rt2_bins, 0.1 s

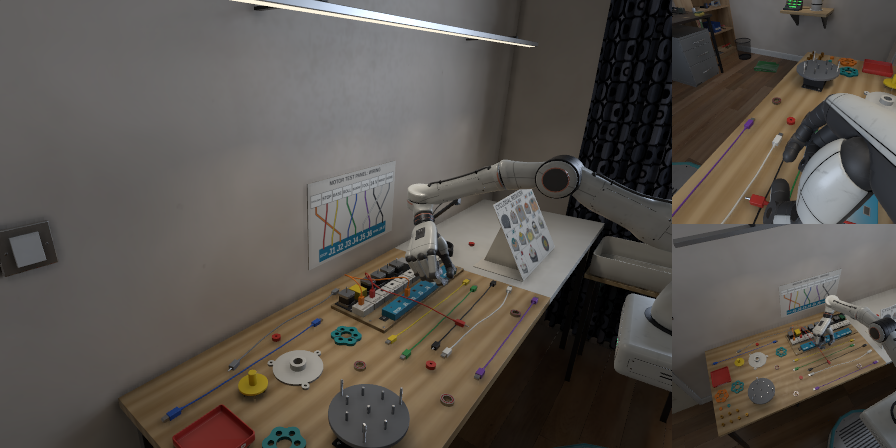R 616 89 134, -55 -4 -83, -6 100 0, 13, tips 24 42 155, 25 91 157, 9 62 105, -14 57 94, -31 56 84. Base. Camera 246 1157 717, 56 -75 -35, -80 -60 1

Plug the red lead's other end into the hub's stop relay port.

0 126 128 121 128 128 128 230 128 128 128 128 128 128 128 128 128 128 128 128 128 128 128 128 128 128
